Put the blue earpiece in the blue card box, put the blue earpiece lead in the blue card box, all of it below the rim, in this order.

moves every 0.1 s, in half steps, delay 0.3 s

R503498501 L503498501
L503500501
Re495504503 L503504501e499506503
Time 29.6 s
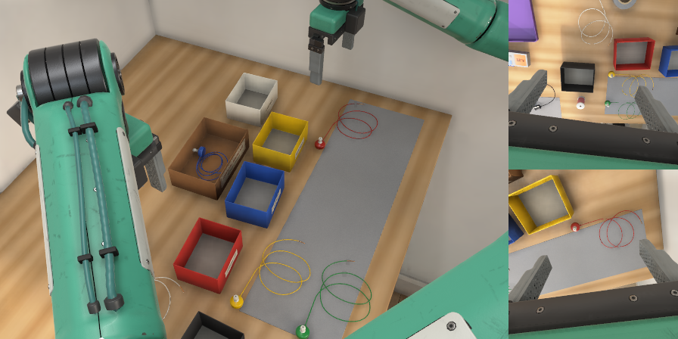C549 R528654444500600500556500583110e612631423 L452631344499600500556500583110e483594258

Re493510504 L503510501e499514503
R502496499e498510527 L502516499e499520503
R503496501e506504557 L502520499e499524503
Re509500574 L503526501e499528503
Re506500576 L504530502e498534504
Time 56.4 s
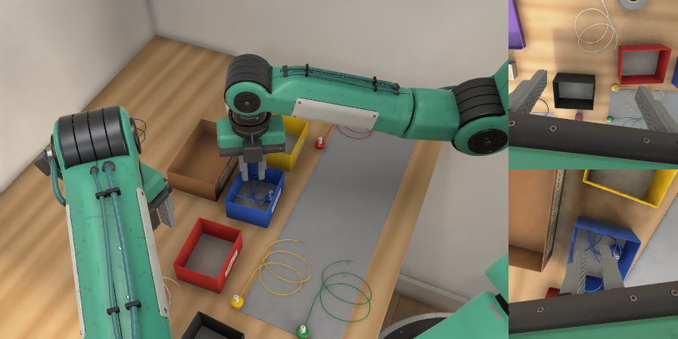C549 R490683403499600500600501508019e582646401 L452652344500600500556500583110e483615258

R504466491500500507500e499498498
hold
hold
hold
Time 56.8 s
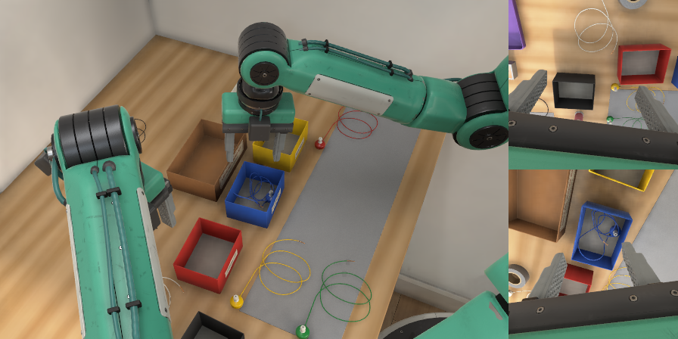C549 R491668401489599500599511508079e584646404 L452652345500600500556500583110e483615258

hold
hold
hold
R501504495499506498460
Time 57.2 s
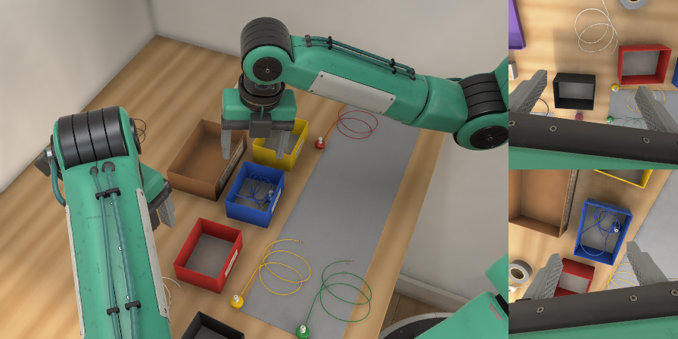C549 R491666400488599500599512508080e584646404 L452652344500600500556500583110e483615258

R497514488500514496460
R492524479499524494460e485494486
R491532473499530491460e481490495
R490534471498534489474e477488504
R491536473497534490500e476486510
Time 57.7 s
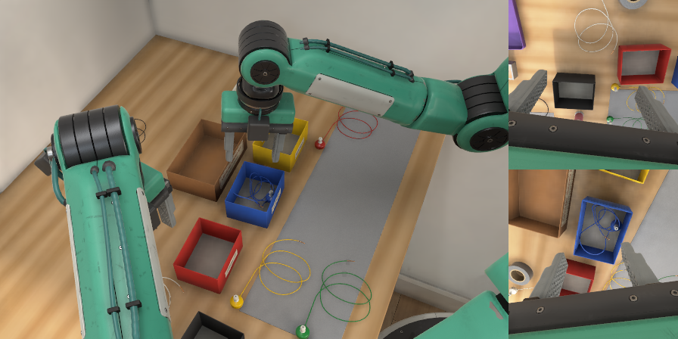C549 R490668399489599500599511503057e583646402 L452652344500600500556500583110e483615258

R492538479498530492500e480488510
R495538484499522494500e488492500
R500542493
R504548502
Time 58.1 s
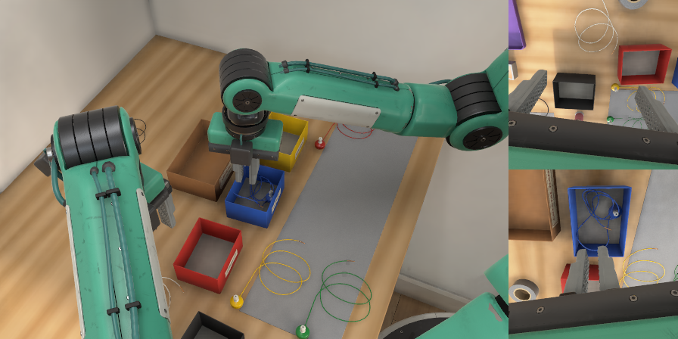C549 R488675392497600500598503479012e579644402 L452652344500600500556500583110e483615258

R508548509
R508542514
R508536514
R506530510
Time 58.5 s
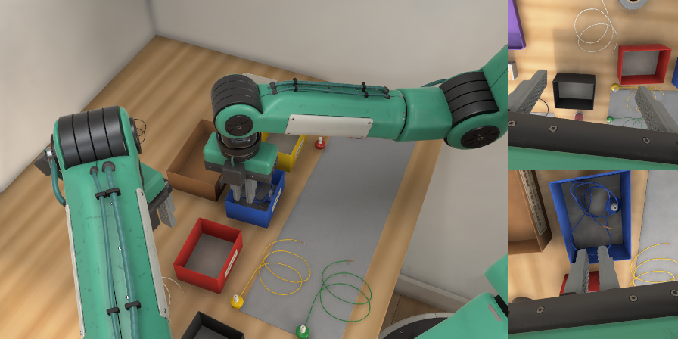C549 R487685391500600500595500470012e578644402 L452652344500600500556500583110e483615258

R506518506
hold
hold
hold
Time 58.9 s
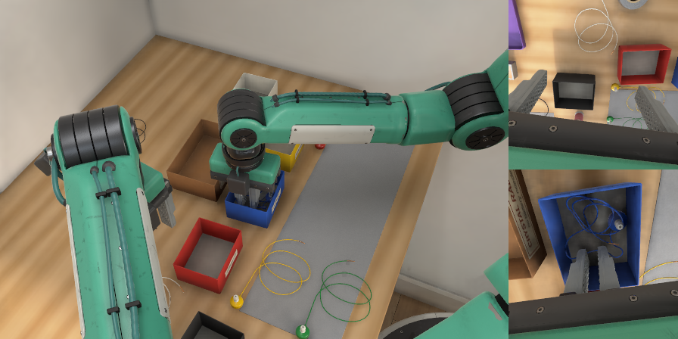C549 R488694393500600500595500470012e580645402 L452652344500600500556500583110e483615258

hold
hold
R502482499
R502464499
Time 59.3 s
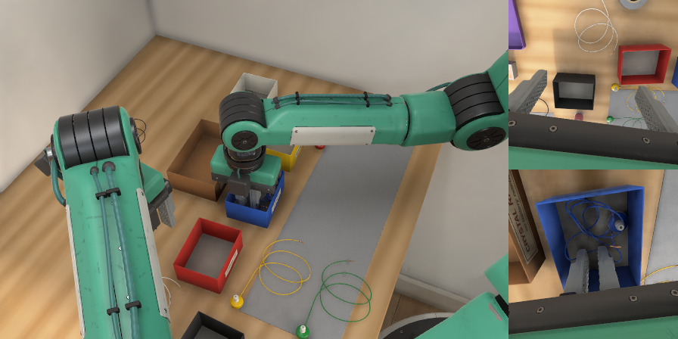C549 R488695393500600500595500470012e581645402 L452652344500600500556500583110e483615258

R501446502
R503436505500502500524e490492511
R503428512500502504500e494494517
R505426520499500510540
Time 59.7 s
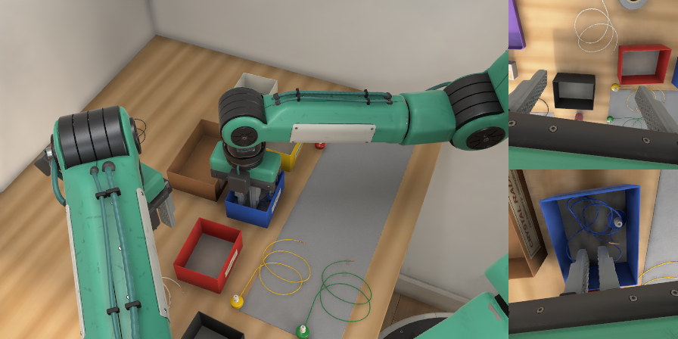C549 R488691393500600500595500470012e580645402 L452652344500600500556500583110e483615258

R505428527500500512531
R506434529501500513522
R506450525500500512500
R506468517500500507500
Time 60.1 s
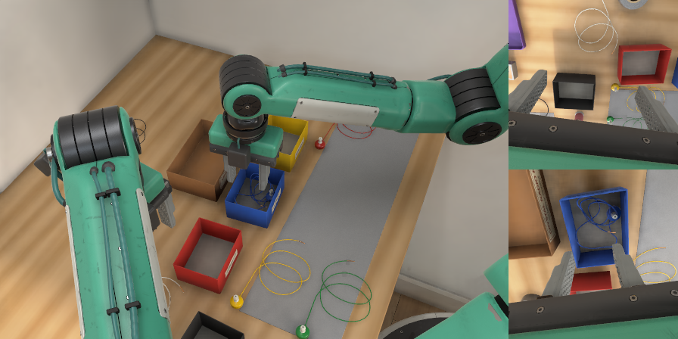C549 R488677396496600500595504469058e580644405 L452652344500600500556500583110e483615258

R503482510
hold
hold
hold
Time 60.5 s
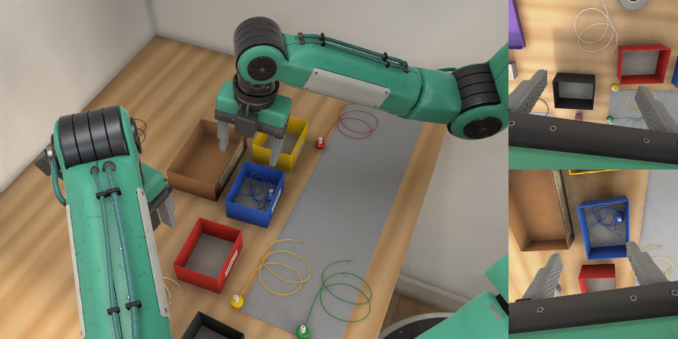C549 R489666401488599500594511469080e582645408 L452652344500600500556500583110e483615258

hold
hold
hold
hold
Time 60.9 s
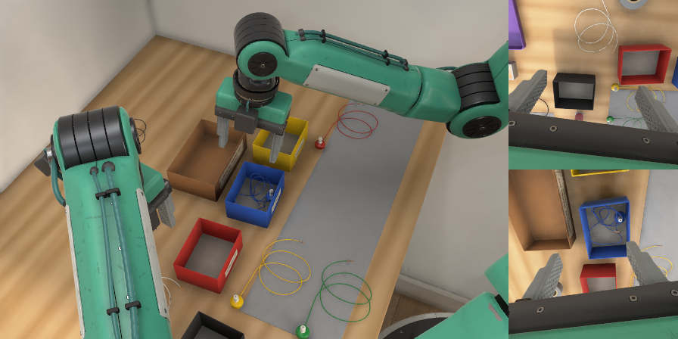C549 R489665401488599500594511469080e582645409 L452652344500600500556500583110e483615258

hold
hold
hold
hold
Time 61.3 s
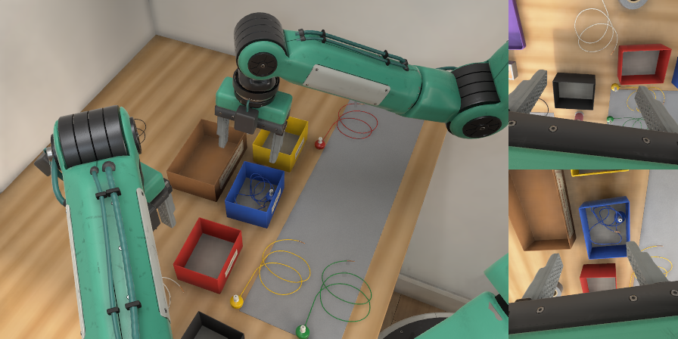C549 R489665401488599500594511469080e582645409 L452652344500600500556500583110e483615258

done
